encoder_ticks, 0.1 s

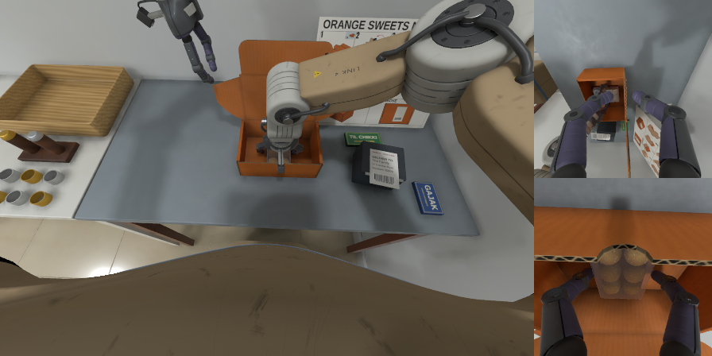R joints 95 -12 -118 79 -63 -12 92, 437 -17 830, 34 0 -94, 0 100 0, 85, tips 0 -51 146, 0 50 147. L joints 122 5 -133 57 -58 54 -30, 513 157 1044, 0 -21 -98, 100 1 0, 27, tips 0 22 146, 0 -22 147. Torso joints 492. Base. Head 3 63. Camera 86 4 1341, 45 2 -89, 4 -100 0
3128,1912,705,2945,1334,1917,3094,85,0,-51,146,0,50,147,3440,2102,531,2700,1386,2666,1704,27,0,22,146,0,-22,147,492,0,0,2048,2077,2767

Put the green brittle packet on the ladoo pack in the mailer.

3165,1923,737,2975,1302,1936,3108,85,0,-51,146,0,51,147,3441,2103,531,2700,1386,2665,1705,27,0,22,146,0,-22,147,492,0,0,2048,2076,2767
